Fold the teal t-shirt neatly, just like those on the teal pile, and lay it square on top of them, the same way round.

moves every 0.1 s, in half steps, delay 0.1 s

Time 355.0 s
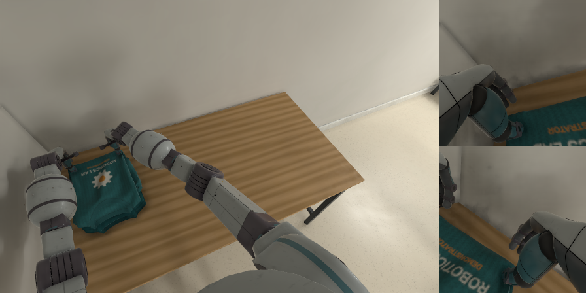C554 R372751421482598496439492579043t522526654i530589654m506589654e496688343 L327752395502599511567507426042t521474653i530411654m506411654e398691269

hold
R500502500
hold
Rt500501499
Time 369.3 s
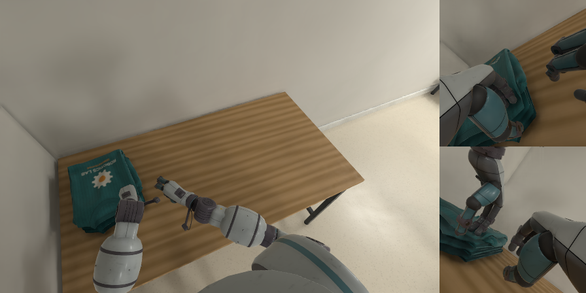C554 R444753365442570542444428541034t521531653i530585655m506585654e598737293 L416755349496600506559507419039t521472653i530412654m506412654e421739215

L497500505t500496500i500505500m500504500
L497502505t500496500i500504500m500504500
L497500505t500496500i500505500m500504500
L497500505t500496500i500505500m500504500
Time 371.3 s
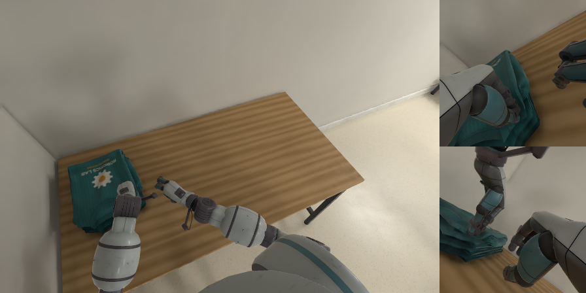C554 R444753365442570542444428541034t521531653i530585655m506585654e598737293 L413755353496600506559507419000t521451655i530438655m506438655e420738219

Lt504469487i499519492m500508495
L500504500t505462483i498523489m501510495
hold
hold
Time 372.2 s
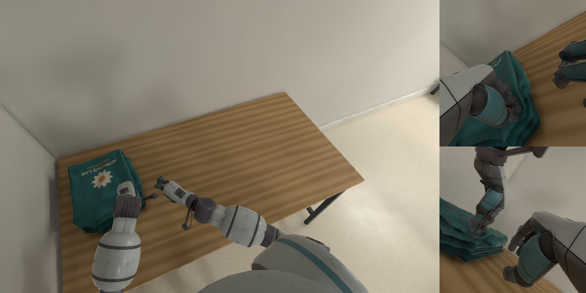C554 R444753365442570542444428541034t521531653i530585655m506585654e598737293 L413754353495600507559508420000t520447653i531437655m506437652e420738219

L499482498504498502500t501524502i500480501m500484501
L500484500504498502500i499489500m500493499
L500484500503496503500i499495499
L497486500503496503500m500497500
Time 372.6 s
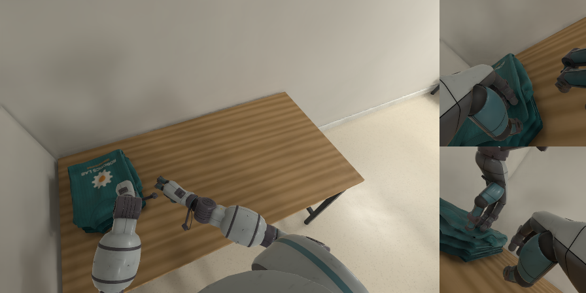C554 R444753365442569542444428541034t521531653i530585655m506585654e598737293 L413751353494599509560511421035t521471653i531414655m506415655e421738218

L497486500503498503500
L496486501503498503500
L494486502504498505500
L494498502
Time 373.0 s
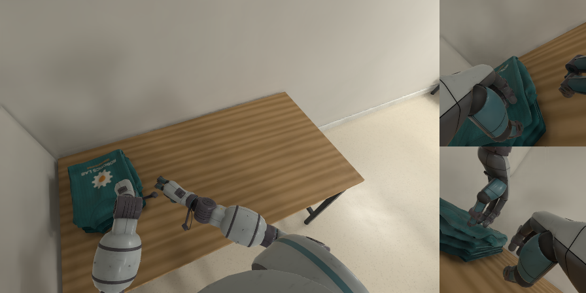C554 R444753365442569542444428541034t521531653i530585655m506585654e598737293 L412748353491599511561514422040t521472653i530412655m506412655e421738219

L494508502504498502500
L496516501504496502500
L498514501
L500512500503498503500
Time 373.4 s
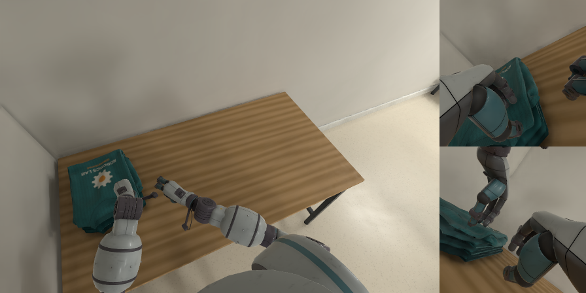C554 R444753365442570542444428541034t521531653i530585655m506585654e598737293 L410748353489599513563517424040t521472653i530412655m506412655e421738218

L500508500
L500506500
hold
hold
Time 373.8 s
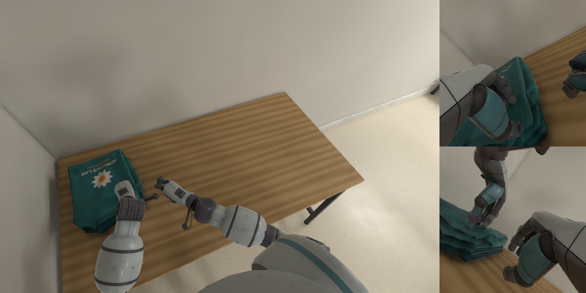C554 R444753365442570542444428541034t521531653i530585655m506585654e598737293 L410750354488598514563519425040t521472653i530412655m506412655e422739217

L500502500
L500506500
L500508500
L500510500
L500510500
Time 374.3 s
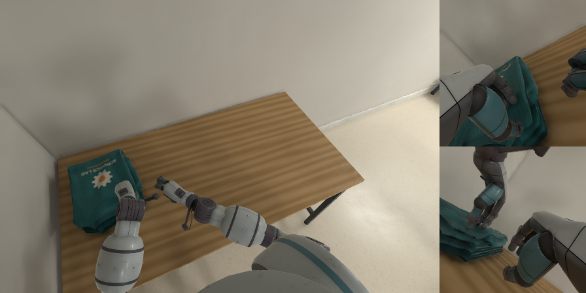C554 R444753365442570542444428541034t521531653i530585655m506585654e598737293 L410751354488598514563519425040t521472653i530412655m506412655e423739217

L502510499
L500510500
L500510500
L500510500
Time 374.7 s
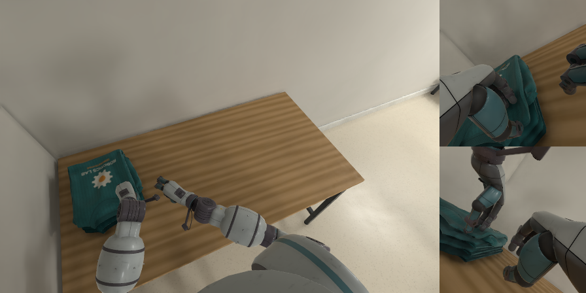C554 R444753365442570542444428541034t521531653i530585655m506585654e598737293 L410753353488598514563519425040t521472653i530412655m506412655e423740216

L500510500
L500512500
L500514500
L498500501
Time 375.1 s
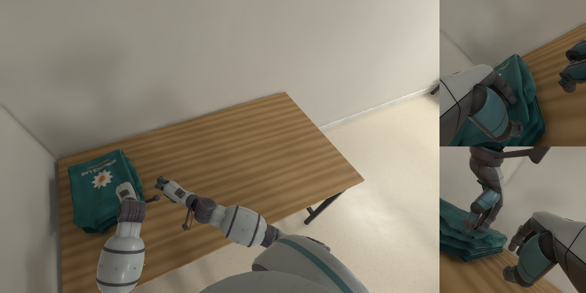C554 R444753364442569542444428541034t521531653i530585655m506585654e598737293 L411754353488598514563519425039t521471653i530412655m506412655e423740216

hold
Lt500502500
L500500500
hold
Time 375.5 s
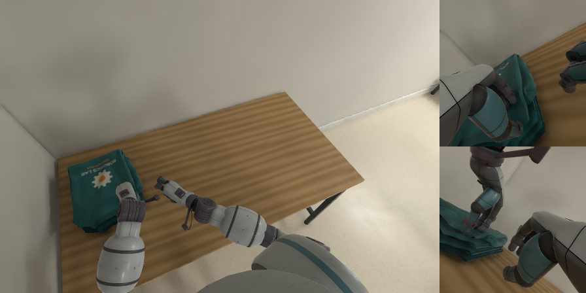C554 R443753365442570542444428541034t521531653i530585655m506585654e598737293 L410754354488598514563518425040t521472653i530412655m506412655e423740216

hold
hold
L498502501
L498504501499500498500
L498506501497500497500
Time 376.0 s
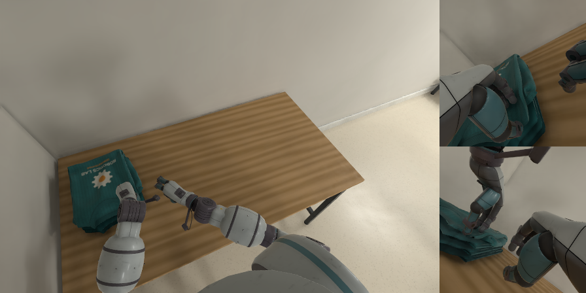C554 R444753365442569542444428541034t521531653i530585655m506585654e598737293 L410754354488598514563519425040t521472653i530412655m506412655e423740216

L498506501496500495500
Lt501501501
L498504501496498498500
hold
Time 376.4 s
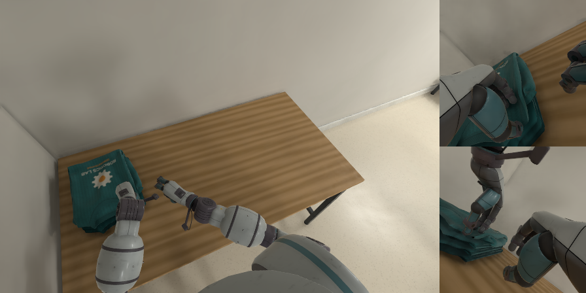C554 R444753365442570542444428541034t521531653i530585655m506585654e598737293 L410755354490599512563516424040t521472653i530412655m506412655e423739217

L500504500497500500500
hold
hold
L498506501t500497500i500502500m500503500
L497506503501500502500t500494500i500505500m500505500
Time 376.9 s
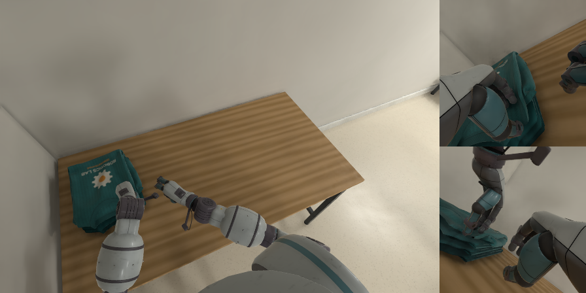C554 R444753364442570542444428541034t521531653i530585655m506585654e598737293 L410755354491599511564514424039t522472654i530412655m506412655e423739218

L497506503505500503500m500505500
L495508504505500503500t500494500i500505500m500505500
L495508504504500505500t500495500i500505500m500505500
L495504504504500505500t500495500i500505500m500505500
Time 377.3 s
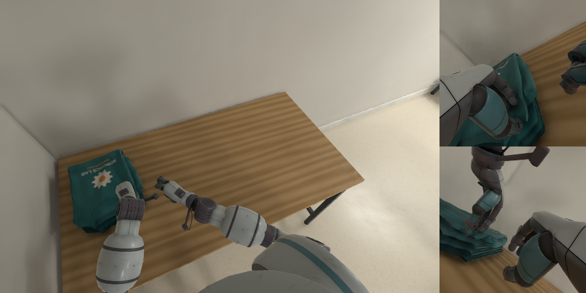C554 R444753364442570542444428541034t521531653i530585655m506585654e598737293 L410755354490599513564517425030t522466654i530416655m506417655e423740217

L495506504505500506500t500494500i500506500m500506500
L495506504507500505500t500494500i500506500m500506500
L494506502504500505500t500494500i500506500m500506500
L495506504504500505500t500494500i500507500m500506500
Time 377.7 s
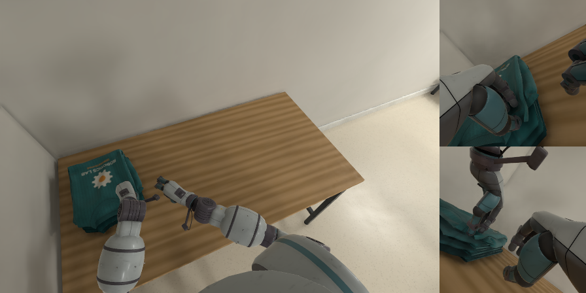C554 R444753364442570542444428541034t521531653i530585655m506585654e598737293 L409755355487598516563521425017t522460654i530422655m506423655e424740216

L494506505504500505500t500494499i500507499m500506499
L495506504505500503500t500494499i500507499m500506499
L494506505505500503500t500494499i500508499m500506499
L495506504505500506500m500505500
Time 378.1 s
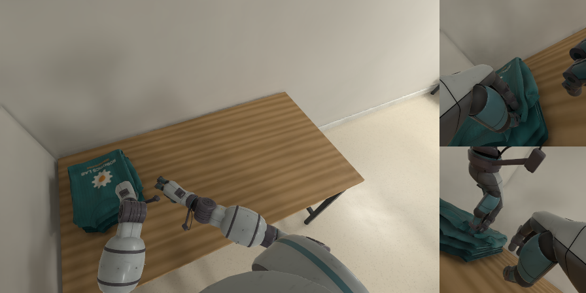C554 R444753364442569542444428541034t521531653i530585655m506585654e598737293 L408755356484597519562525426007t521456654i530427655m506429655e424740215

L495506504505500506500t500499500i500506500m500504501
L495508504504500505500i500507499m500505500
L494508505503498503500i500507499m500506499
L495506504t501488497i500508497m500504498
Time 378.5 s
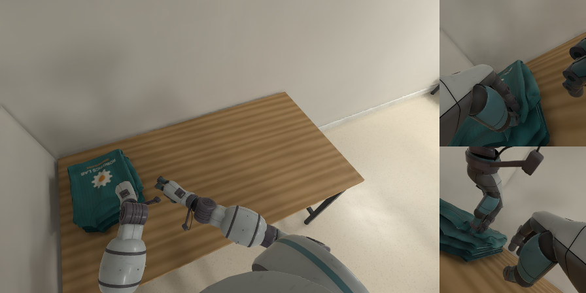C554 R444753364442569542444428541034t521531653i530585655m506585654e598737293 L408755357481595523561530427001t521456654i530433656m506435655e424740214

L498506501501500502500t503475491i499515493m500507496
Lt505463485i498522489m501510494
Lt505462484i498523489m501511494
L497506503
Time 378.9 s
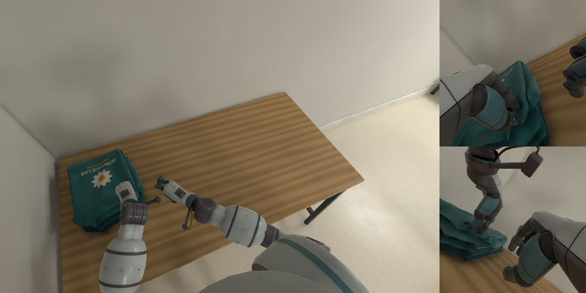C554 R444753364442570542444428541034t521531653i530585655m506585654e598737293 L407755357480595524561531427000t521454654i531435655m506438654e425741214

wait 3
Li496524489
hold
hold
L498500501
L498496501
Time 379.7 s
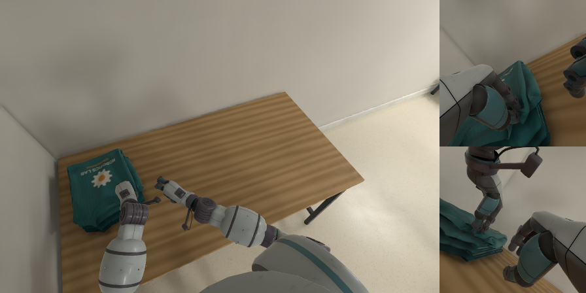C554 R444753364442569542444428541034t521531653i530585655m506585654e598737293 L407755357480595524561531427000t523453654i533435655m506439653e424741214

L498490501500502500500
L498482501499502498500
L497472500499502498500
L497468500499504498500
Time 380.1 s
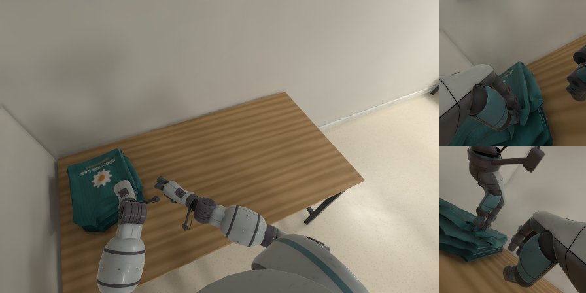C554 R444753365442569542444428541034t521531653i530585655m506585654e598737293 L407752358481595524561530427000t523453654i533434655m506440653e424740214

L496468501
L494466502499504498500
L494468502
L492468499497502500500
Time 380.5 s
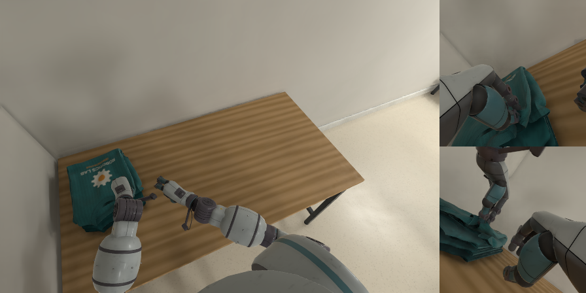C554 R444753365442569542444428541034t521531653i530585655m506585654e598737293 L406745358482596524559530425000t523453654i533434655m506440653e421739216

L490470501497502500500e478488511
L488466502499504498500
L488472502
L490476501499502498500i496525489
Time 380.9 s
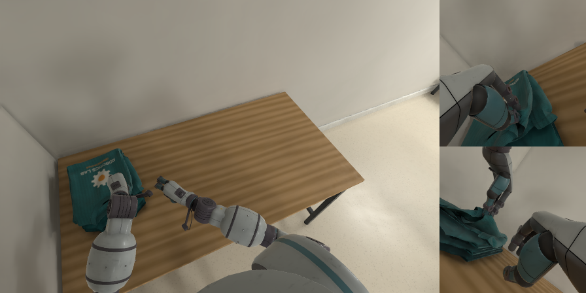C554 R444753365442569542444428541034t521531653i530585655m506585654e598737293 L404739358483596523558529424000t523452654i533434655m506440653e417736218

L493482501499502498500
L496488501
L498496501t504464484m501509495
Li499526488
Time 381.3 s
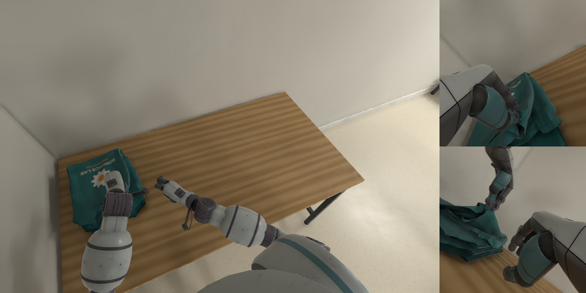C554 R444753365442569542444428541034t521531653i530585655m506585654e598737293 L403735358484596522557528423000t521453654i529434656m506440653e415735220

L500500500
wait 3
R496498501500498500500t500504500i500497500m500497500 L497496500
R491494502t500506500i500495500m500495500 L497490500499500498500
R484488506500496500500i500495500m500495500 L493480501497500500500
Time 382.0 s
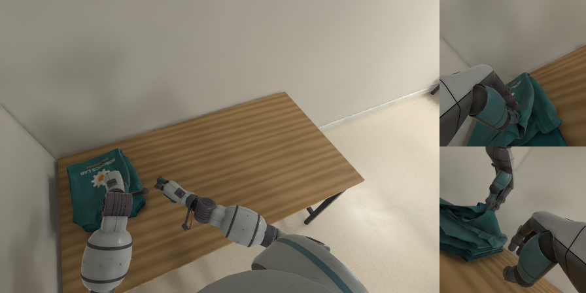C554 R443753365442570542443428540033t521531653i530585655m506584655e598737293 L402735358484596522557527423000t522453654i530434656m505440653e415735220

R477486507499492498500t500505500i500495500m500495500 L490474501496500498500
R470484508499490498500t500504500i500495500m500495500 L486470502
R467484507499490498500t500504500i500495500m500495500 L486472502497500497500
R463486506499490498500t500504500i500495500m500495500 L484474503496500498500
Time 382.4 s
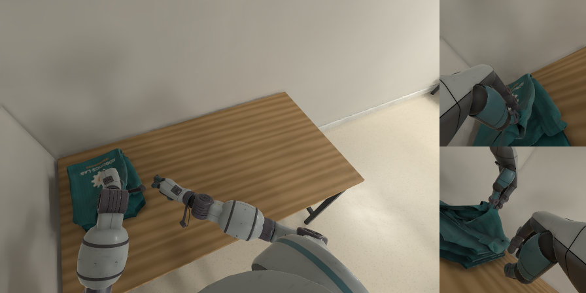C554 R439750366440570539441428538020t522538653i530578655m506578655e596734302 L401730359485597521557526422000t522453654i530434656m505440653e413733223

R461486504499488498500t500504500i500495500m500495500 L483472501496500498500
R460488503499488498500t500504500i500495500m500495500 L481474503497500497500
R460490503500488500500t500504500i500494500m500495500 L481478503497500497500
R459492501500488500500t500505500i500494500m500495500 L484480503497500497500
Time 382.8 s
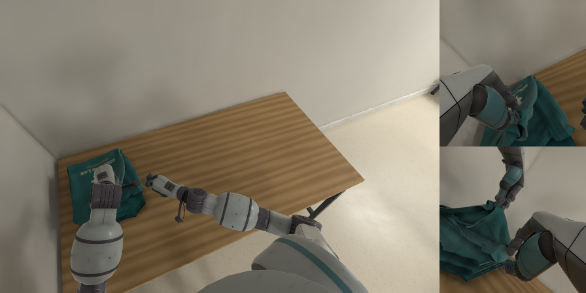C554 R432748366438571535438429534011t522542653i530573655m506572655e592730313 L398725359486597518557523422000t522453654i530434656m505440653e411731226

R460494500499488498500t499505500i500494500m500494500 L488486502
R460494500499490498500t499505500 L493496501
R460498500499490498500t500505500
R459500498499488498500t500504499i500496499m500498499 L500498500
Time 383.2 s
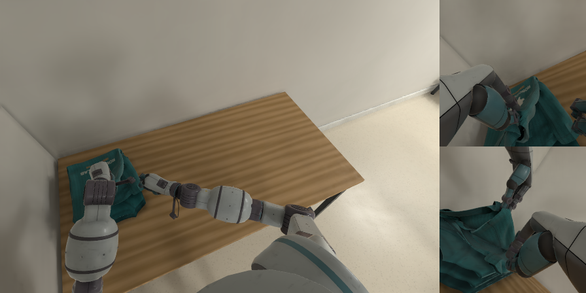C554 R422746366436571529435430529000t521548653i530566655m506565655e586727322 L395722359488598517558521421000t522453654i530434656m505440653e409729228

R460502500499488498500t502514495i499490496m501495498
R466506497499490498500t502518493i499487495m501494497
R472508495500492500500t502519493i499487494 L500502500
R479508497500494500500t502510496i500492497m500498499
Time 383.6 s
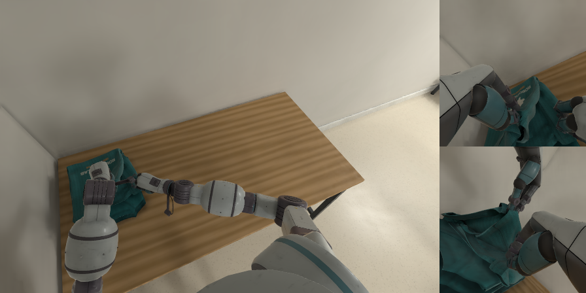C554 R414747366435572524432431524000t521552653i529564655m506562654e580723329 L395722359488598517558521421000t522453654i530434656m505440653e409729228

R486508496t501502499i501497499m500501500
R493504498498496501500t501500500i501499500m500502501
R499502498500498500500t500500499
hold
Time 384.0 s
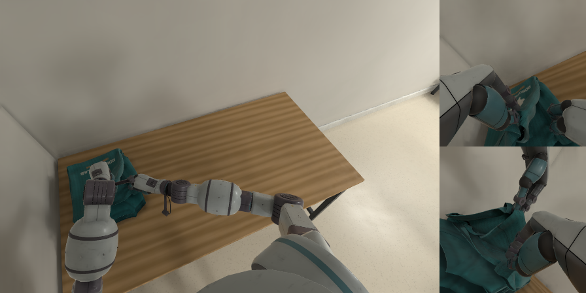C554 R410748365434572522432430522000t521551653i530565655m506562654e577722331 L395722359488598517558521421000t522453654i530434656m505440653e409729228

Rt500501499
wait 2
R499502498
R499506498
R497508497t501502500
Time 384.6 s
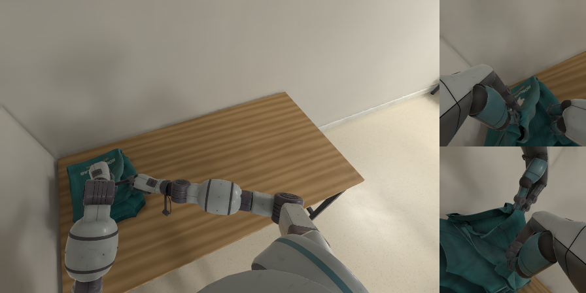C554 R411748365434572522431430522000t521550652i530565655m506563654e577722331 L395722359488598517558521421000t522453654i530434656m505440653e409729228

R497506497
R498506494t501503500i499497499m500498500
R499508496t502513496i499490496m500495498
R499508496t503525490i498481492m500491496
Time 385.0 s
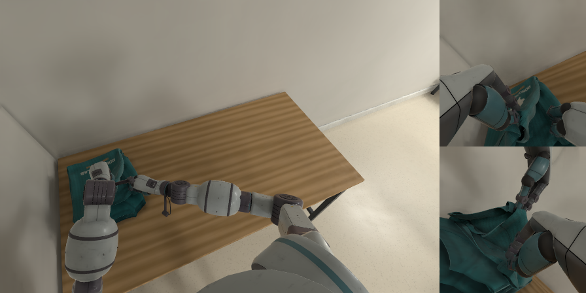C554 R410750364434572522431431522000t521550653i530565655m506563654e577723330 L395722359488598517558521421000t522453654i530434656m505440653e409729228

R499508498498500501500t505532485i498476489m501490494
R499508498m501491495
R500510500
R500508500
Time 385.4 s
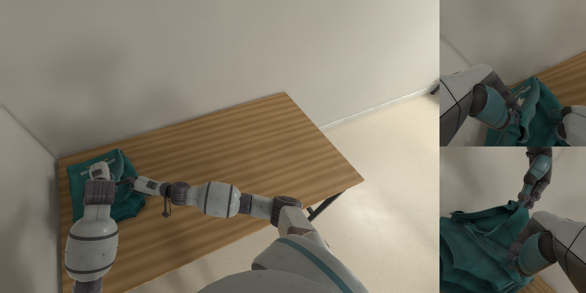C554 R410752363434572521432430522000t520552652i530562655m507560653e576724329 L395722359488598517558521421000t522453654i530434656m505440653e409729228

R500510500t505530486
R499510498
R499510498
R500500500
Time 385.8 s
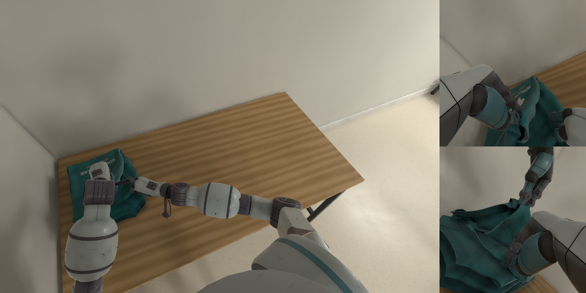C554 R410753363433572521432430522000t520553652i531562655m507560653e576725328 L395722359488598517558521421000t522453654i530434656m505440653e409729228

R500498500
hold
hold
hold
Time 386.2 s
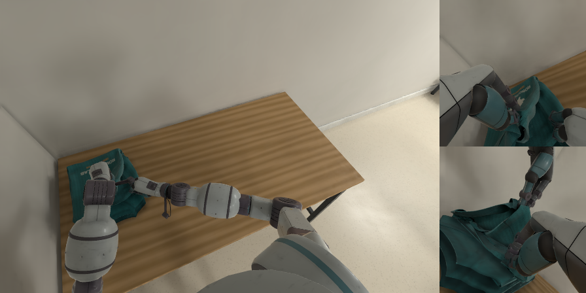C554 R410753363434572521432430522000t520553652i531562655m507560653e576725328 L395722359488598517558521421000t522453654i530434656m505440653e409729228

R500500500
hold
R499500498
R498500494
R495502491
R494502490
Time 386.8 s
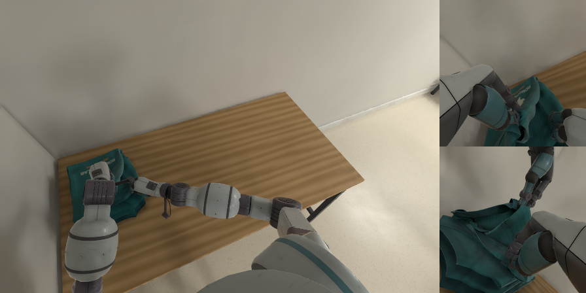C554 R410753363434572521432430522000t520553652i531562655m507560653e576725328 L395722359488598517558521421000t522453654i530434656m505440653e409729228

R492500488
R491500487
R491502487
R494502487
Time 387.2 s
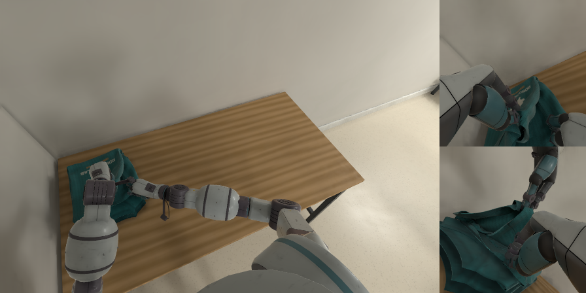C554 R408753361434572521432430522000t520553652i531562655m507560653e575726326 L395722359488598517558521421000t522453654i530434656m505440653e409729228

R494502487
R494502487
R491502487
R491500487
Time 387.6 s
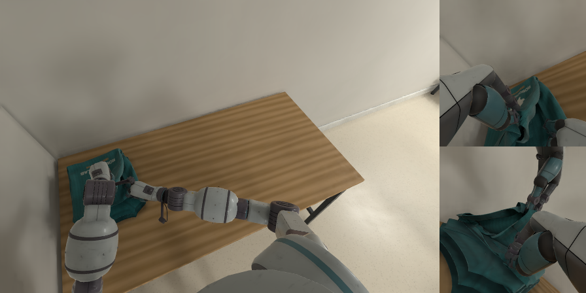C554 R407753358434572521432430522000t520553652i531562655m507560653e574728325 L395722359488598517558521421000t522453654i530434656m505440653e409729228

R493500485
R494502487
R495502491
R496500495
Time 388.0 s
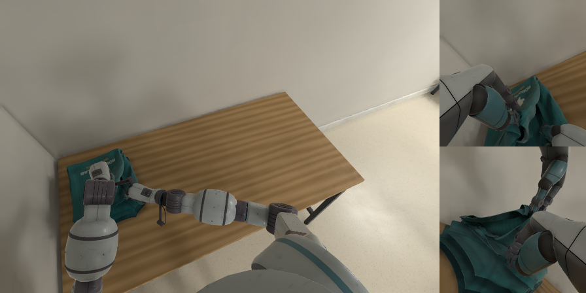C554 R405753355434572521432430522000t520553652i531562655m507560653e573729323 L395722359488598517558521421000t522453654i530434656m505440653e409729228

hold
hold
hold
R500502497
R498502494
